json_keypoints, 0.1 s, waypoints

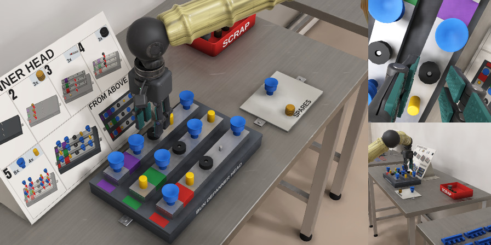R 759 -191 962, 0 0 -100, 99 -14 0, 38. Base. Camera 343 642 1871, 27 -66 -70, -93 -38 0
{"arm": {"points": [759.0, -191.3, 1082.4, 730.3, -187.3, 962.4, 787.4, -195.6, 962.3]}, "base": [0.0, 0.0, 0.000]}

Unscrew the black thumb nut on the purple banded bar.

{"arm": {"points": [759.0, -191.8, 1058.2, 730.8, -187.9, 938.1, 787.9, -196.1, 938.3]}, "base": [0.4, 0.1, 0.000]}
